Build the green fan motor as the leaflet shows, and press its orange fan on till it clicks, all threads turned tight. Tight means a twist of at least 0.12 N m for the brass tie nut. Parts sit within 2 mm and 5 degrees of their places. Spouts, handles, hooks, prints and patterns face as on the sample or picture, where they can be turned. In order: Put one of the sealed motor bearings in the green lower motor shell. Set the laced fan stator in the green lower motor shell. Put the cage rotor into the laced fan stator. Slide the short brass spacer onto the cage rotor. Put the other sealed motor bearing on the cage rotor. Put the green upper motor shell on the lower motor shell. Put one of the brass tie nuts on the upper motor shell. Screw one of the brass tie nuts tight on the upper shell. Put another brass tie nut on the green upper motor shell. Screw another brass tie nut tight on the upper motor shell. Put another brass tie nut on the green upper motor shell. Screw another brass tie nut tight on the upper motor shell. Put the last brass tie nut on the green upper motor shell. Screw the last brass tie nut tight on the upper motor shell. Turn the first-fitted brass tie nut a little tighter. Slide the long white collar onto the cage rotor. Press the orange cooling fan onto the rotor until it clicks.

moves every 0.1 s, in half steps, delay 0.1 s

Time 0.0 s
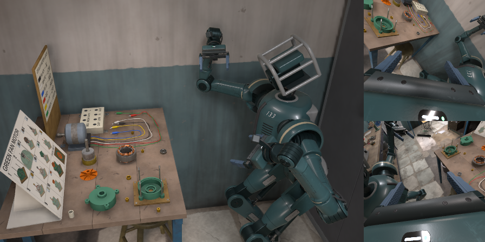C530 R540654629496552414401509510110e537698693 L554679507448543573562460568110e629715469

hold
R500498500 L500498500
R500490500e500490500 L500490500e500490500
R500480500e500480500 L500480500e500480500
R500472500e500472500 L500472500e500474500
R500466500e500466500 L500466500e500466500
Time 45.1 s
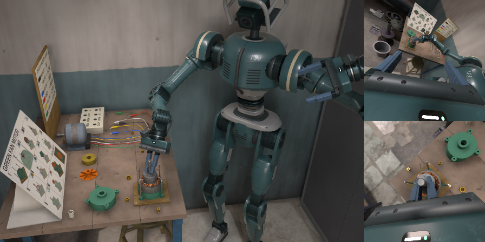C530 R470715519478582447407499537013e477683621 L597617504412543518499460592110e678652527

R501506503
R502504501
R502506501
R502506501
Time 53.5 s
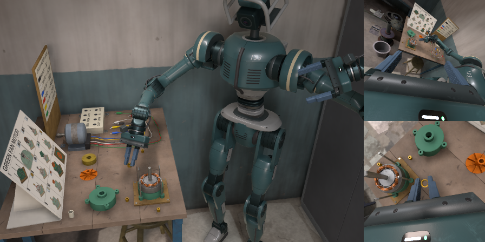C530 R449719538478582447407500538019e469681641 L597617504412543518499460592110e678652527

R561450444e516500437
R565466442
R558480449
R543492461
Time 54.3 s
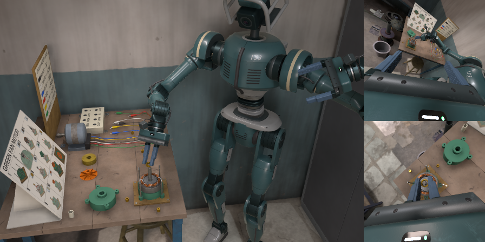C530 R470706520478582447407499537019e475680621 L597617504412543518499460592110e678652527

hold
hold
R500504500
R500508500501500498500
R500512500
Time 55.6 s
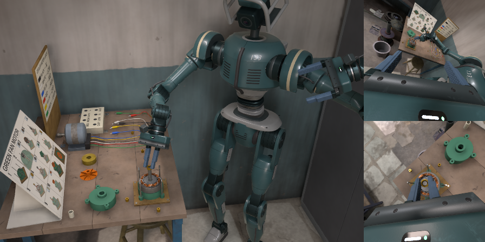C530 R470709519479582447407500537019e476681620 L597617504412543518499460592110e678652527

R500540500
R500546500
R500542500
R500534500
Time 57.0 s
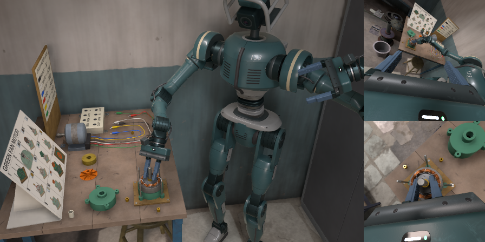C530 R470723519479582447407500537030e479686622 L597617504412543518499460592110e678652527

hold
hold
hold
R500474500
R499444502
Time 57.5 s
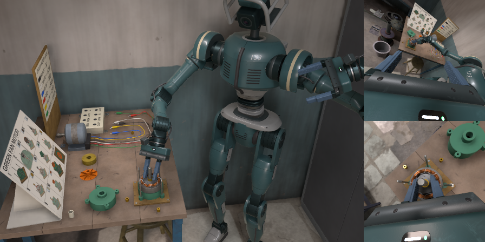C530 R470723519479582447407500537030e479686622 L597617504412543518499460592110e678652527

R496420502
R490412505500502500500
R462424523499508502500
R432446544496512502511
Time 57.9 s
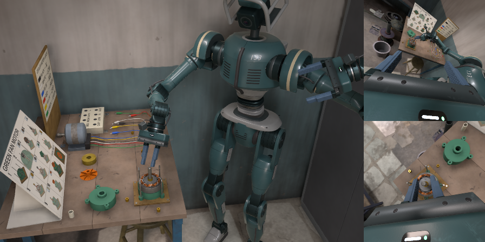C530 R468705520478582447407499538030e475680621 L597617504412543518499460592110e678652527

R414466554497514501500
R410480557497514501500
R410486557496514502500
R410488557496514502500
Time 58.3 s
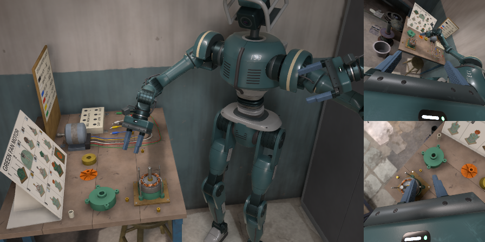C530 R449698532471580447412499548041e468676631 L597617504412543518499460592110e678652527

R409486558496514502500e485492550
R409486561496514502500
R413488563496514502500
R414486564496514502500
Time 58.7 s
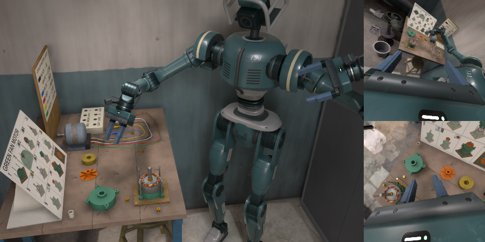C530 R429695545464578449418500557041e464674642 L597617504412543518499460592110e678652527

R417488568497514501500
R417486571497514501500
R421486573496514502500
R422488574496514502500
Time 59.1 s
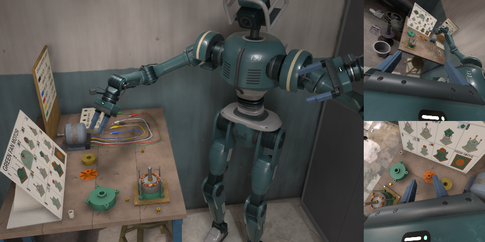C530 R410692561458576451424500565041e462670653 L597617504412543518499460592110e678652527

R423488577496514502500
R425486578496514502500
R428486580498514503500
R430486581498514503500
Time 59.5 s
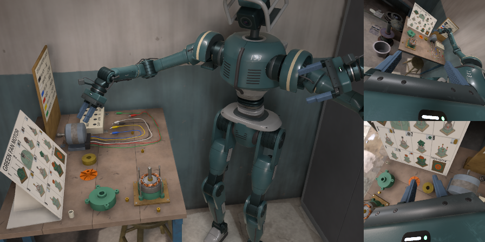C530 R394688578451574453432501573041e461665663 L597617504412543518499460592110e678652527

R430488581496514502500
R429486583496514502500
R430488584497514501500
R432486585497514501500
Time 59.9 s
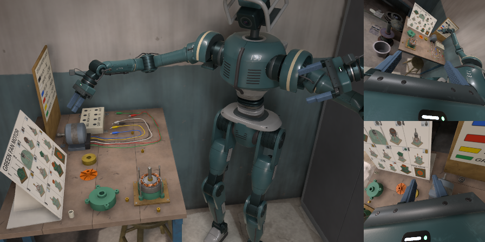C530 R378685597445572457440502580041e461661670 L597617504412543518499460592110e678652527

R435486584496514502500
R437486585496514502500
R438488584498514503500
R441488579498514503500
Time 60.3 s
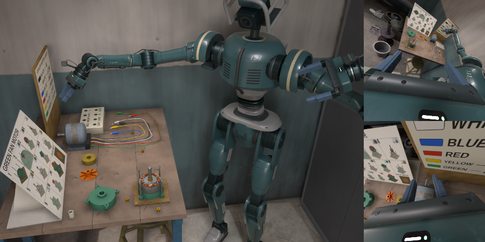C530 R363682616440570461449504586041e461657673 L597617504412543518499460592110e678652527

R450490568497512501500
R462492552497510501500
R481498526
hold
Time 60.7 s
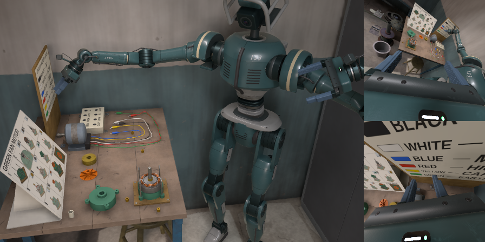C530 R353680629436569465456505590041e459654670 L597617504412543518499460592110e678652527

R500500500
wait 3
R500502500 L500502500
R500510500e500512496 L500510500e500510500
R500520500e500524496 L500522500e500522500
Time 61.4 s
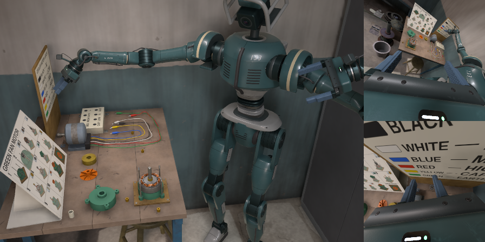C530 R353680630436569465456505590041e459654670 L597617504412543518499460592110e678652527

R500532500e498532499 L500532500e500532500
R500540500e500538500 L500540500e500540500
R500546500e500542500 L500548500e497548501
R500546500e500542500 L500546500e497548501
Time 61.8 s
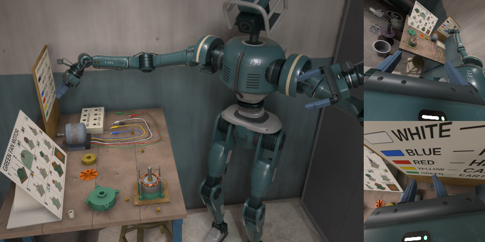C530 R353687630436569465456505590041e459661670 L597624504412543518499460592110e677659527

R500542500e500540500 L500540500e498540499
R500538500e500538500 L500538500e500538500
R500536500e500536500 L500536500e500536500
R500534500e500536500 L500534500e500534500
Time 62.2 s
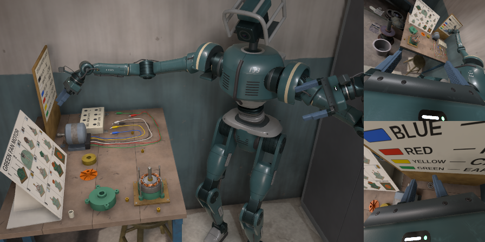C530 R353697630436569465456505590041e459670670 L597633504412543518499460592110e677669527

R500534500e500536500 L500534500e501532498
R501538498e500538500 L500538500e500538500
R500538500e500536500 L500538500e500538500
R500536500e500536500 L500536500e500536500
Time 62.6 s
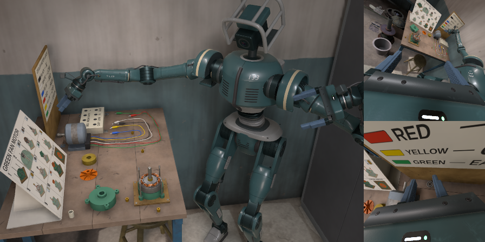C530 R353705630436569465456505590041e460678670 L597641504412543518499460592110e677677527

R500534500e500536500 L500534500e500534500
R500534500e500534500 L500534500e500534500
R500534500e500534500 L500534500e500534500
R500536500e500536500 L500536500e500536500
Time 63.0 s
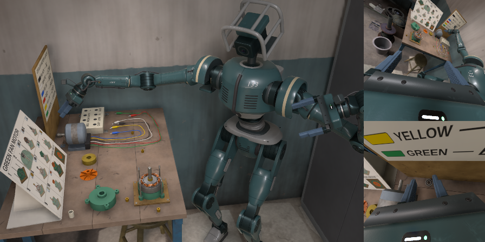C530 R353713629436569465456505590041e460686670 L597649504412543518499460592110e677685527

R500534500e500536500 L500534500e500534500
R500534500e500534500 L500534500e500532500
R500534500e500534500 L500534500e500532500
R500536500e500534500 L500534500e500534500
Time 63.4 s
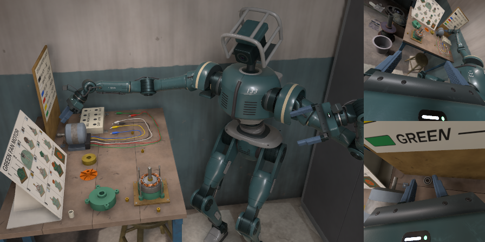C530 R353721630436568465456505590041e460694670 L597657504412543518499460592110e677693527

R500534500e500534500 L500534500e500534500
R500532500e500534500 L500534500e500532500
R500530500e498532499 L500530500e503528499
R500522500e498530499 L500522500e504520498
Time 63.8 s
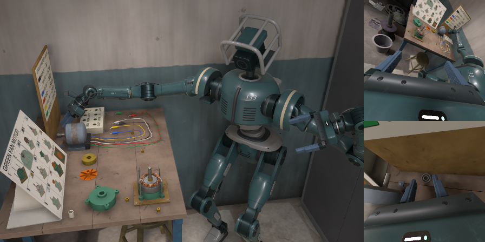C530 R353728630436569465456505590041e460702670 L597665504412543518499460592110e677701527

R500510500e497516501 L500510500
R500502500e500506500
hold
hold
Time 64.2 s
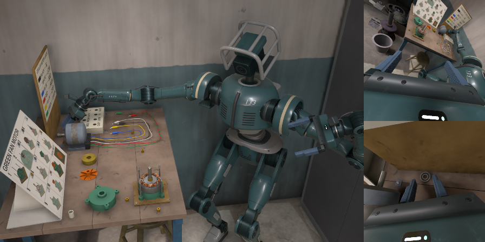C530 R353731629436568465456505590041e459706670 L597668504412543518499460592110e678703527

hold
hold
R498504499
R497508498
R495510497
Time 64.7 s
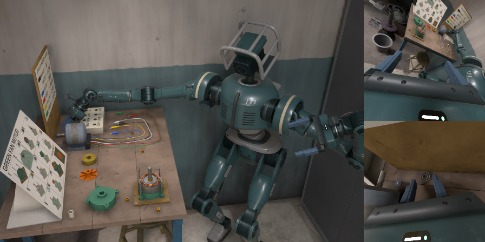C530 R353732629436569465456505590041e459706669 L597668504412543518499460592110e678703527

R495510497502500501500
R495510497
R495510497
R495510497
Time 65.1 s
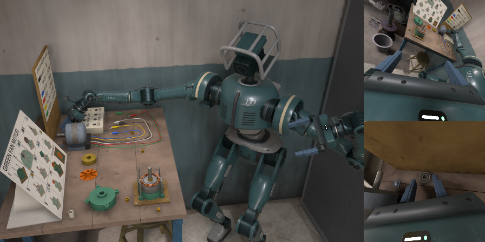C530 R352734629436569465456504590041e459707668 L597668504412543518499460592110e678703527

R493508496
R493508496
R493508496
R493508496
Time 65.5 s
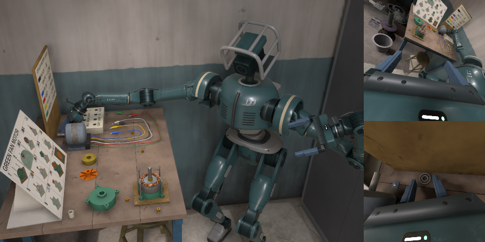C530 R351736628436568465456504590041e458707665 L597668504412543518499460592110e678703527

R493508496503500499500
R493508496
R493508496
R493508496
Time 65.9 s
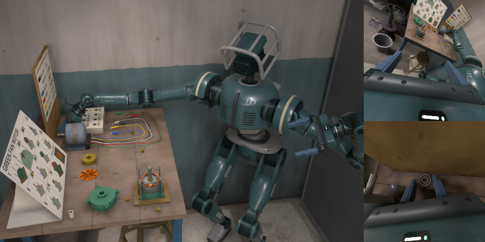C530 R349737627436569466456503590041e457706661 L597668504412543518499460592110e678703527

R493508496
R493508496
R495506497
hold
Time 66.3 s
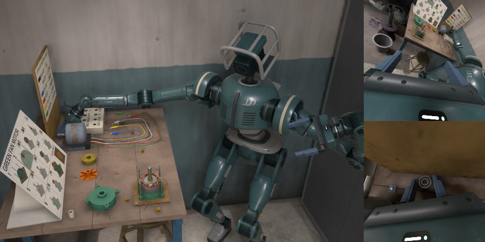C530 R347739626436569466456503590041e457705657 L597668504412543518499460592110e678703527

hold
R500500500500500500481
hold
hold
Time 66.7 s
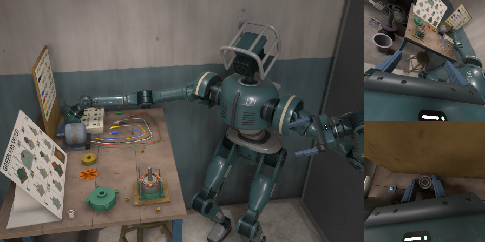C530 R347739626436569466456503590034e457705657 L597668504412543518499460592110e678703527

hold
hold
hold
R503492502
R507484504
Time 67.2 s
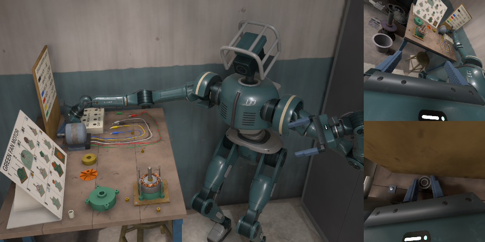C530 R347739626436569466456503590031e457705657 L597668504412543518499460592110e678703527

R512478510
R519472512
R521474511
R518478509
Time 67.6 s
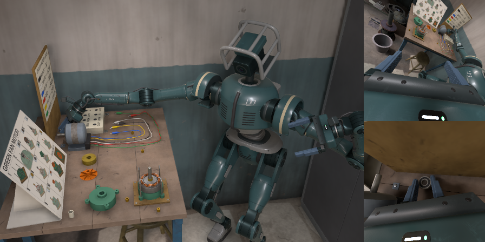C530 R351734628436569466456503590031e458706664 L597668504412543518499460592110e678703527

R510488506
hold
hold
hold
R500496500 L500498500
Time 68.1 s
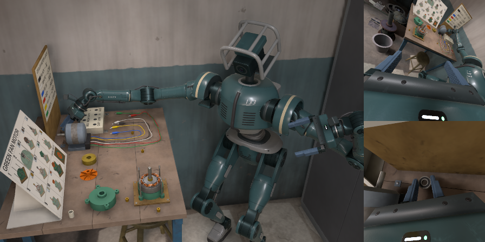C530 R353732629436569466456503590031e459706668 L597668504412543518499460592110e678703527

R500490500e500490500 L500490500e500490500
R500480500e500480500 L500480500e500480500
R500470500e500470500 L500470500e500470500
R500460500e500462500 L500460500e500460500
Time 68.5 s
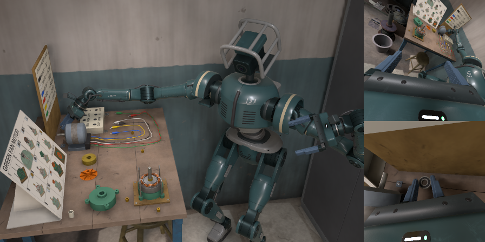C530 R353729629436569466456503590031e459703668 L597665504412543518499460592110e678701527

R500452500e500456500 L500452500e503452499
R500452500e500458500 L500454500e502452501
R500456500e500460500 L500456500e500456500
R500460500e500460500 L500458500e500460500
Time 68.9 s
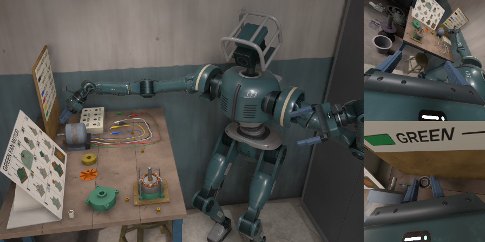C530 R353719629436569466456503590031e459694668 L597655504412543518499460592110e678691527

R500460500e500460500 L500460500e500460500
R500462500e500462500 L500464500e500464500
R500464500e500464500 L500466500e500466500
R500466500e500464500 L500466500e500466500
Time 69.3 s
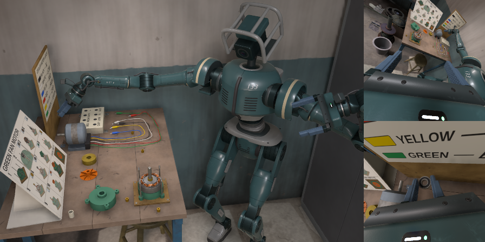C530 R353710629436569466456503590031e459685668 L597646504412543518499460592110e678682527

R500462500e500462500 L500462500e500462500
R500462500e500462500 L500462500e500462500
R500464500e500462500 L500464500e500464500
R500462500e500462500 L500462500e500464500
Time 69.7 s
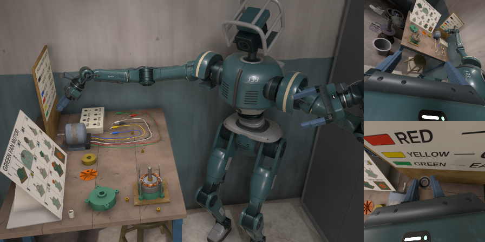C530 R353702629436569466456503590031e459677668 L597638504412543518499460592110e678673527

R500460500e500462500 L500460500e500462500
R500460500e500462500 L500460500e500462500
R500464500e500462500 L500464500e500464500
R500464500e500462500 L500464500e500464500
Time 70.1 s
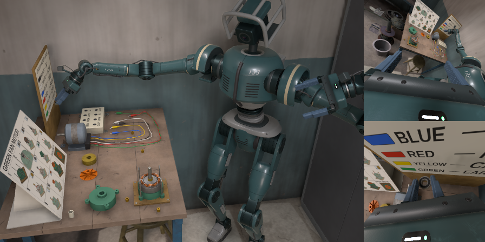C530 R353693629436569466456503590031e459669668 L597629504412543518499460592110e678665527

R500464500e500462500 L500464500e500464500
R500462500e500462500 L500464500e500464500
R500464500e500464500 L500464500e500466500
R500470500e500466500 L500470500e497472501
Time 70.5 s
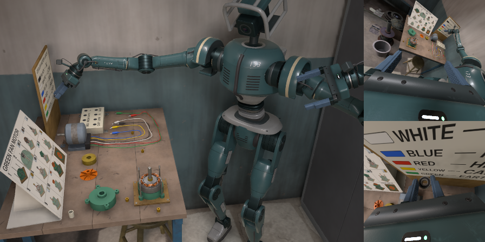C530 R353685629436569466456503590031e459660668 L597621504412543518499460592110e678657527

R500480500e502472501 L500480500e497482501
R500492500 L500490500
hold
hold
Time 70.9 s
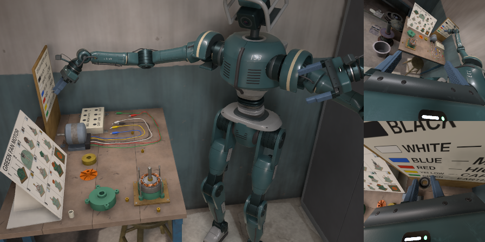C530 R353681629436569466456503590031e459654668 L597617504412543518499460592110e678652527

R500496500
hold
R501498498
R510502485500496500500
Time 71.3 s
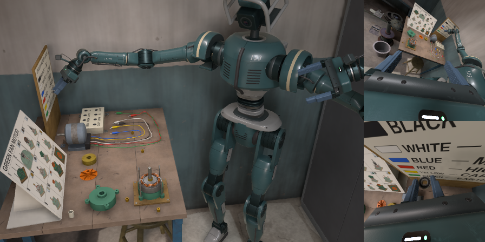C530 R353680629436569466456503590031e459655668 L597617504412543518499460592110e678652527

R523506467499494502500
R541508446499490502500
R554512430500486500500
R563514419500484500500
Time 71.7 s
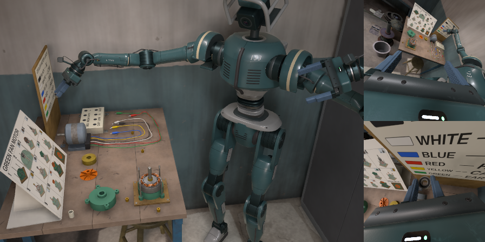C530 R358682622437568463452503587031e460656671 L597617504412543518499460592110e678652527

R566516414500482500500
R569516413502482501500
R571516415502482501500
R574516417500482500500
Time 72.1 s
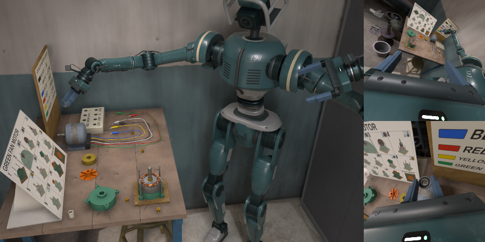C530 R372685603442569456441502581031e462660674 L597617504412543518499460592110e678652527

R573514418500484500500
R575514419500484500500
R576516421500482500500
R577516423500482500500
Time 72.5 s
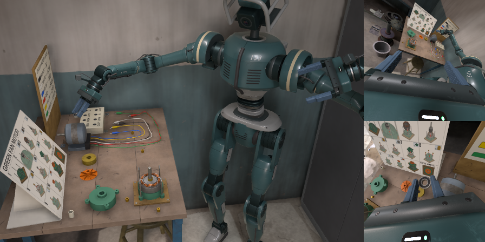C530 R389689585448569449431501572031e462664671 L597617504412543518499460592110e678652527

R577516423500482500500e506530468
R580516423500484500500
R581518424500484500500
R582516426499482502500
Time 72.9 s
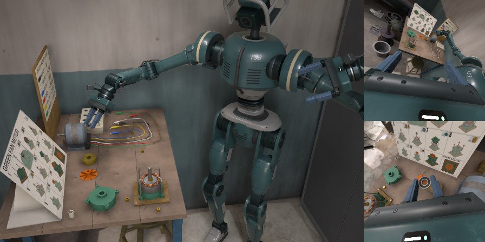C530 R406693567455569443422501563031e464670665 L597616504412543518499460592110e678652527

R583514429501482503500
R586516431502482501500
R586516431500482500500
R586516431500484500500
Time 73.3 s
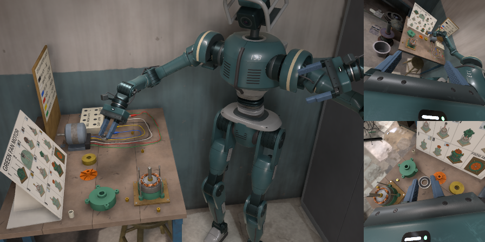C530 R425697551463569438414500551031e465675656 L597617504412543518499460592110e678652527

R587516434500484500500
R590516436500482500500
R592516437500482500500
R591516439502484501500
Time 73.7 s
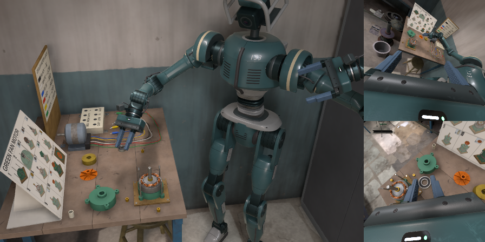C530 R445701537471569433408500540031e469681645 L597617504412543518499460592110e678652527

R586516443502484501500
R576514451500486500500
R562510461500488500500
R545506474500492500500
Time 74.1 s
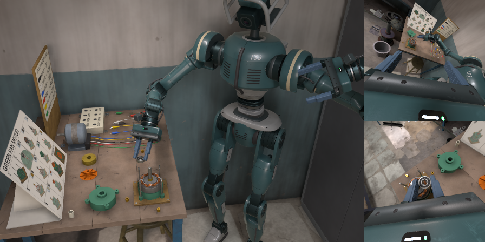C530 R464704524479569431404499529031e473685634 L597617504412543518499460592110e678652527

R530506483500496500500
R515504491500498500500
hold
hold
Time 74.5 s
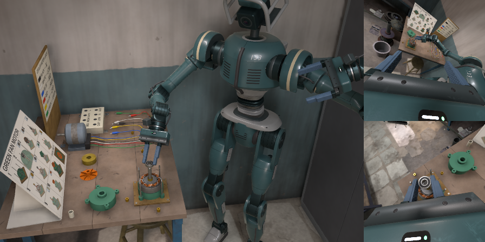C530 R471705520481569430403499525031e476686630 L597617504412543518499460592110e678652527

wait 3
R498506499
R498510499501500498500
R499512497
R498510499
